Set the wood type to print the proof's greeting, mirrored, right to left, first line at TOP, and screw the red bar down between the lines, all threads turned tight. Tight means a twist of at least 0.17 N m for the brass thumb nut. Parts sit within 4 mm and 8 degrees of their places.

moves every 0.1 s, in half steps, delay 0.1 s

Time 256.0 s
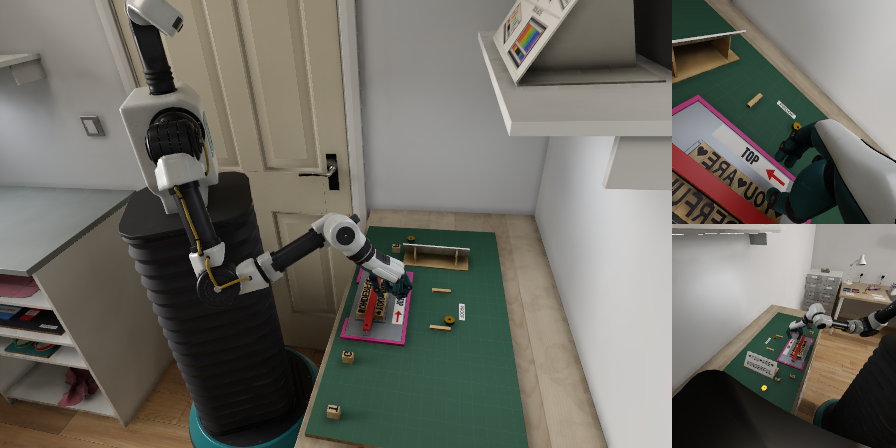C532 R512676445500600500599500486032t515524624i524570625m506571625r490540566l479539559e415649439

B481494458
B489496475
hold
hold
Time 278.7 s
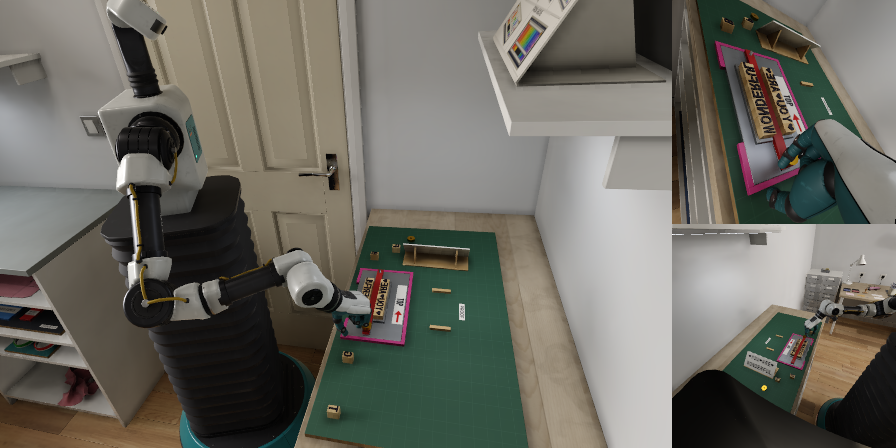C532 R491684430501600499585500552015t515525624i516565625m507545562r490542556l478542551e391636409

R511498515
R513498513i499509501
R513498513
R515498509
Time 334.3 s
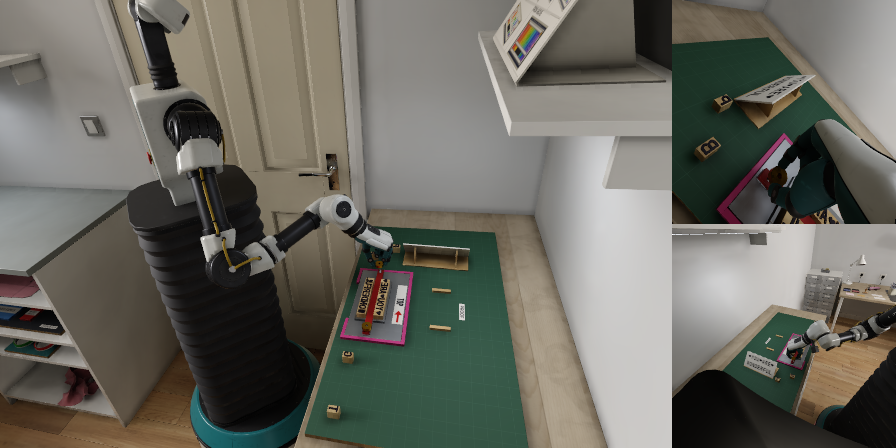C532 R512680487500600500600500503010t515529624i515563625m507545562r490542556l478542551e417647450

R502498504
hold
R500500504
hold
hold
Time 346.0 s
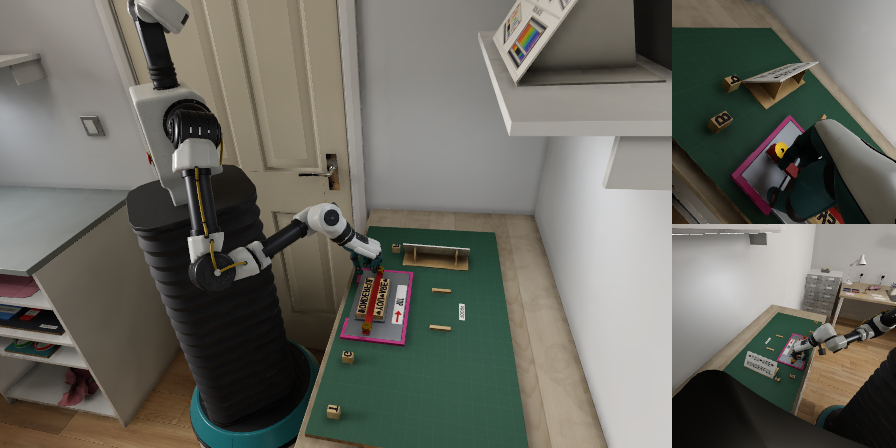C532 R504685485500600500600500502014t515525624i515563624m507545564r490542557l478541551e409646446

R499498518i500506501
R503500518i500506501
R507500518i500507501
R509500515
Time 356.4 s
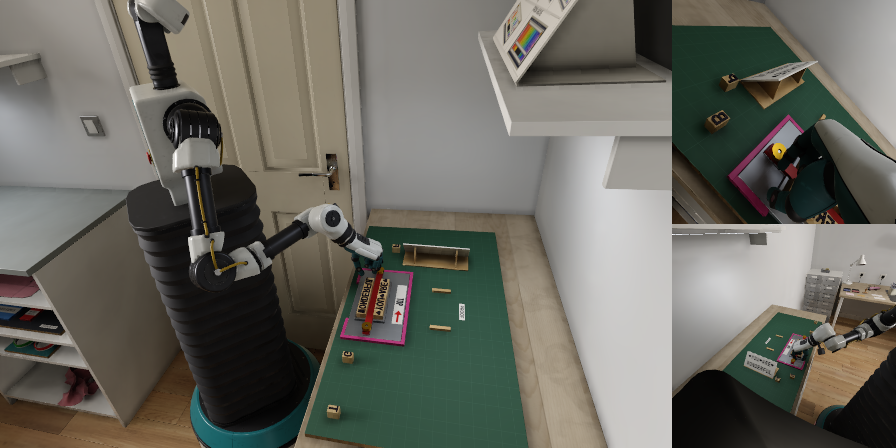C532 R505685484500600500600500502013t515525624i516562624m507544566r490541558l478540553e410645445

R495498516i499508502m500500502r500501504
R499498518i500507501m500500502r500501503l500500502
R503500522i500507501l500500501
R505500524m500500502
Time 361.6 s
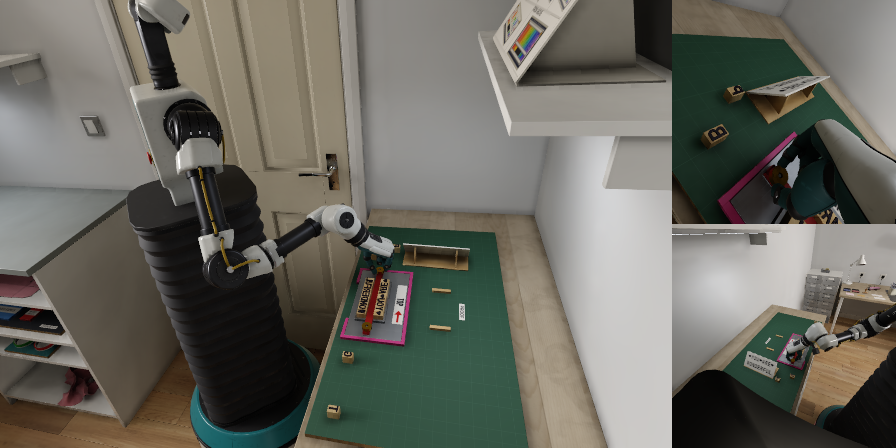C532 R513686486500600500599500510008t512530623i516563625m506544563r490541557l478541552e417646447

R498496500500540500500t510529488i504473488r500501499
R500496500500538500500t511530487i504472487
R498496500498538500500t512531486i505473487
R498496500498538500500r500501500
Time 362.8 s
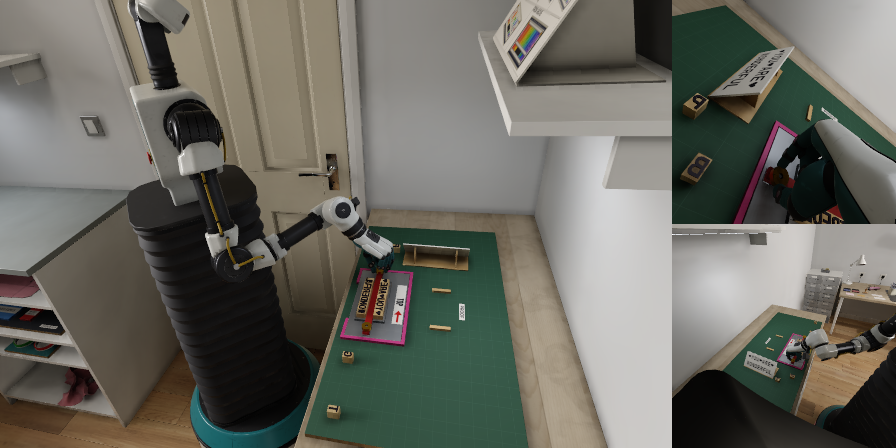C532 R513686487500600500596500471008t510531623i517562624m506545563r490543556l478542551e415653464

Rt507512497i501490497
Rt500499500i500501500
Rt500497500i500503500
Rt500496500i500504500
Rt503484500i499515500m500499504r500498503l500499503
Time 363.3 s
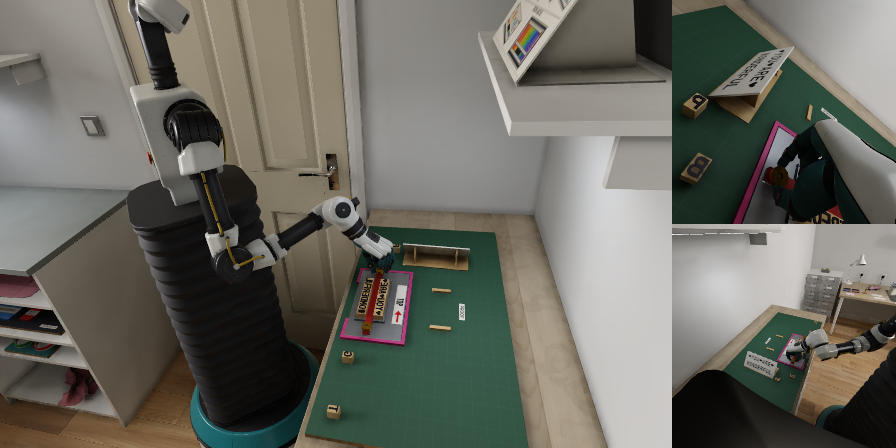C532 R513686486500600500596500471011t509529623i517564624m506545563r490543556l478542551e415653464

Rt504480501i499522501m500499506r500497504
Rt505484501i499515501m500500507r500498506l501498506
Rt503493501m500500506l500499503
Rm500500505l500500503
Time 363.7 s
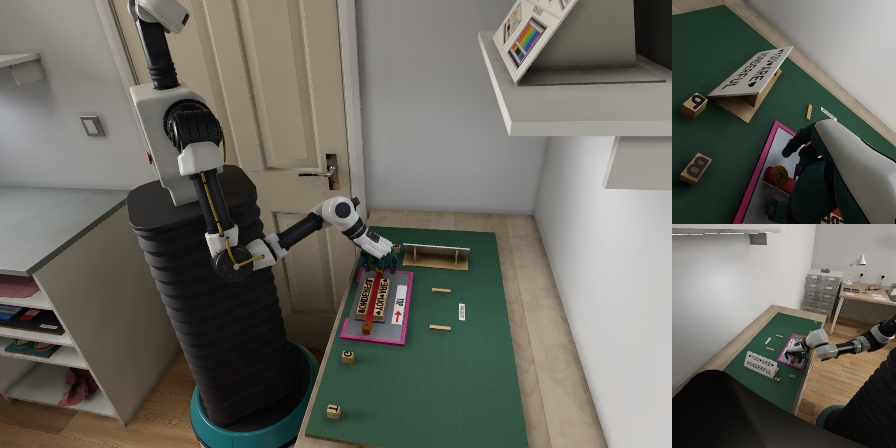C532 R512686486500600500596500470038t513511624i516584625m506544568r490540560l478540554e415653464

Rm500499504r500500502l500500502
Rr500500502
Ri499500500m500500501r500500502
Rr500500502l501500501
Rt501500500
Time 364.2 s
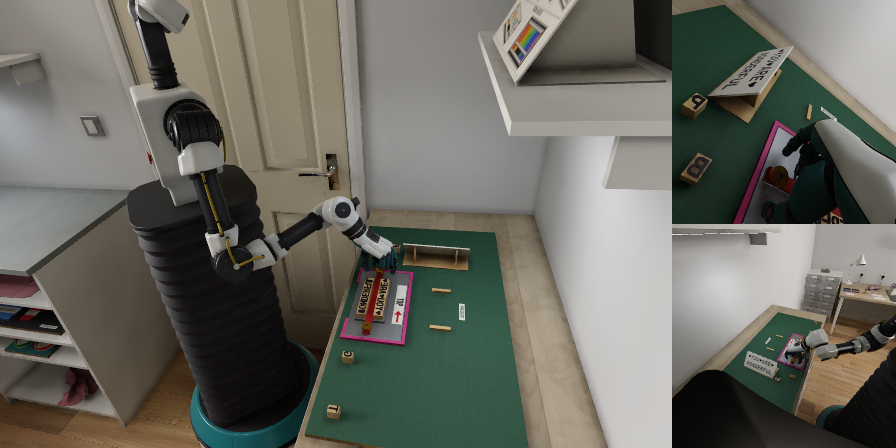C532 R513686487500600500596500470040t514509625i515584626m506543574r490540565l478540558e415653464

R498488502
R498474502l500499501
R494458500500502500500
R484446497500504500500
R449438483500514500500
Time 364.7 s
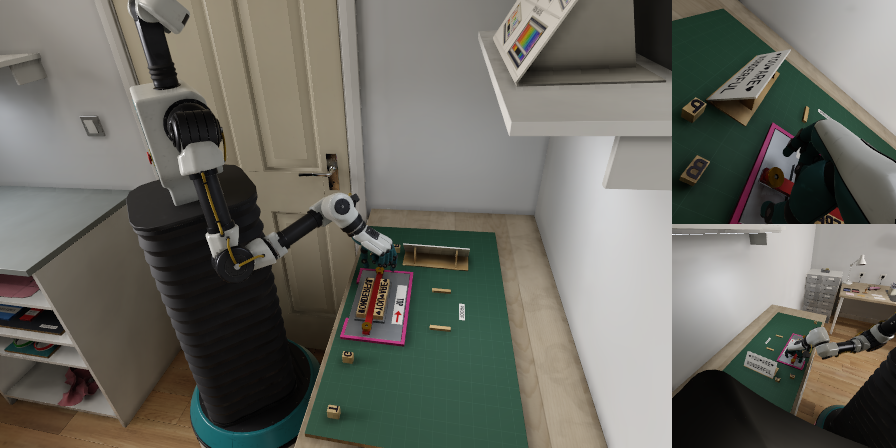C532 R512682487500600500595500470040t515509625i515584626m506544574r490540566l479539559e416653464

R408434470500526500500
R377432459500536500500
R365432456500540500500
R379440459498536500500
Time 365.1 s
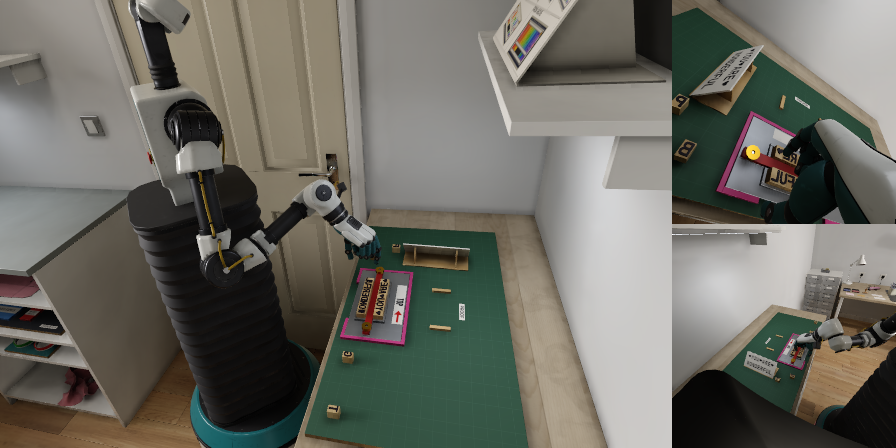C532 R498670481500600500590500457040t515509625i515584626m506544574r490540566l479539560e409651456

R406454470498528502500
R447472483498516502500
R478488495500508502500
hold
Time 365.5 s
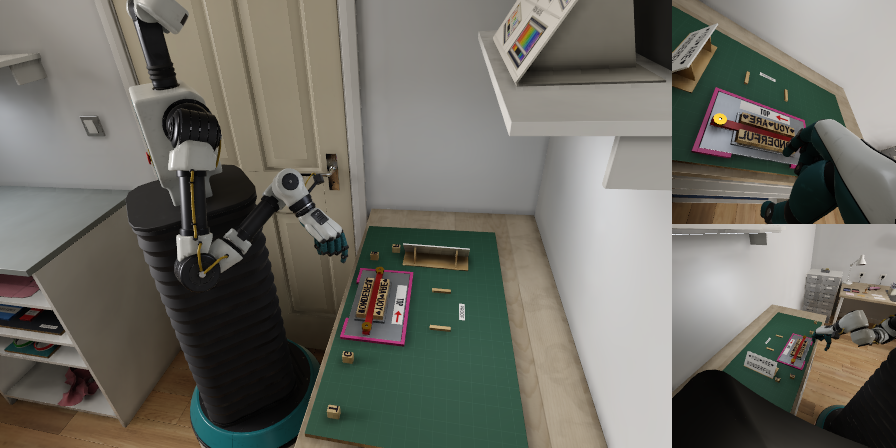C532 R479661474501600500580499440040t515509625i515584626m506544574r490540566l479539560e398648451

hold
hold
hold
hold
R502498508
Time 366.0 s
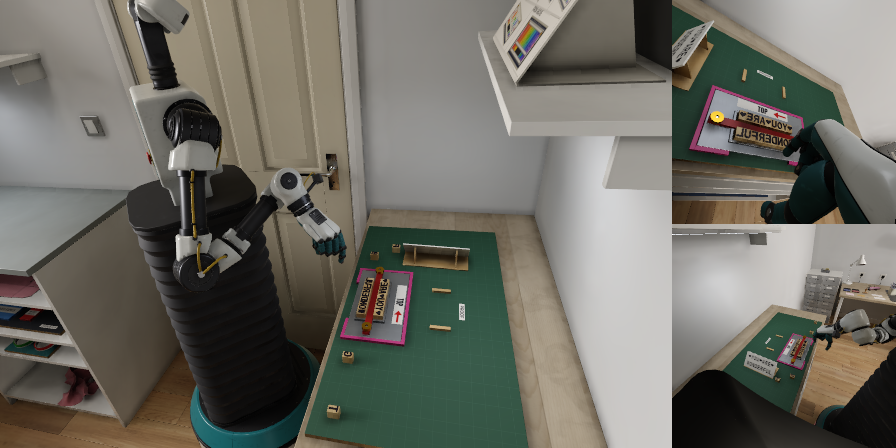C532 R478661474500600500580500440040t515509625i515584626m506544574r490540566l479539560e397648451

hold
hold
hold
hold
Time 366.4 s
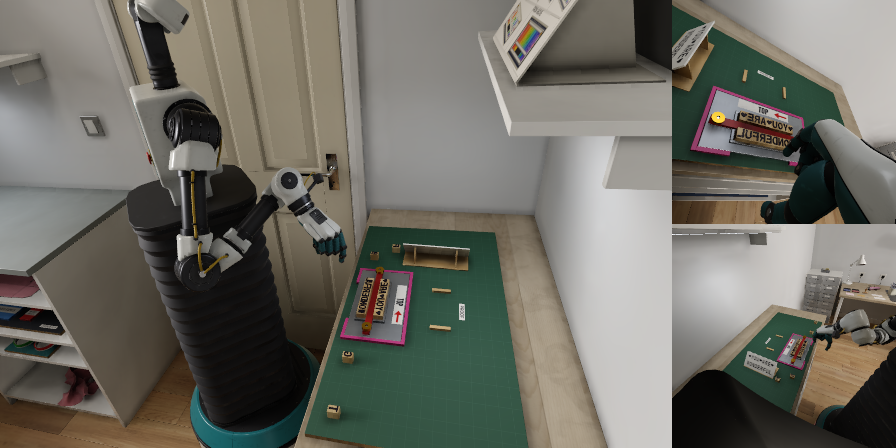C532 R479661475500600500580500439040t515509625i515584626m506544574r490540566l479539560e398649452

hold
hold
hold
hold
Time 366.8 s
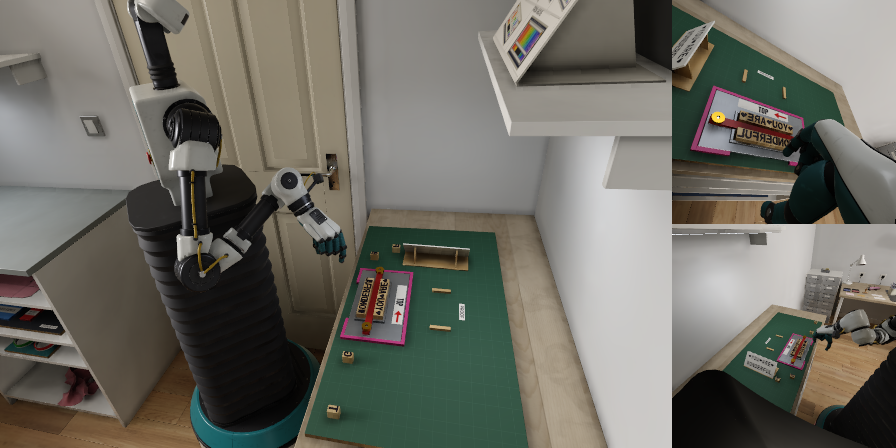C532 R479661475500600500580500440040t515509625i515584626m506544574r490540566l479539560e398649452

hold
hold
hold
hold
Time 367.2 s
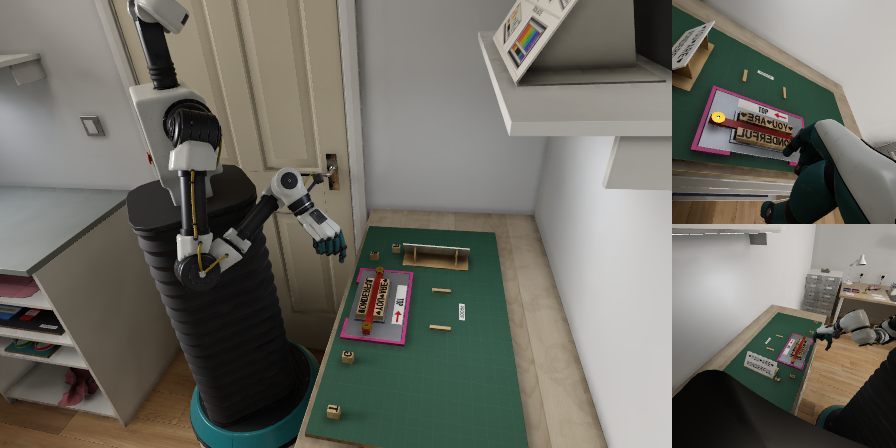C532 R479661475500600500580500440040t515509625i515584626m506544574r490540566l479539560e398649452

done
